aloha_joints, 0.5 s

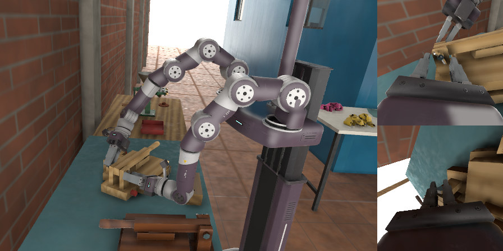R joints 8 60 53 34 -100 -39 -37, 596 -122 111, 41 57 -71, -47 -54 -70, 17. L joints -15 90 40 47 -27 -87 157, 523 -40 96, 74 -67 0, -61 -68 -41, 50. Torso joints 873. Base. Camera 676 906 683, -34 -87 -35, -94 32 10
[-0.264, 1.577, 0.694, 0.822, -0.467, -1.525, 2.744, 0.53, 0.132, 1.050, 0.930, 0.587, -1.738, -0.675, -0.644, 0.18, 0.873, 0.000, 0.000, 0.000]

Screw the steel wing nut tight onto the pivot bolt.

[-0.264, 1.580, 0.693, 0.821, -0.468, -1.528, 2.760, 0.12, 0.132, 1.051, 0.930, 0.587, -1.737, -0.676, -0.643, 0.00, 0.873, 0.000, 0.000, 0.000]
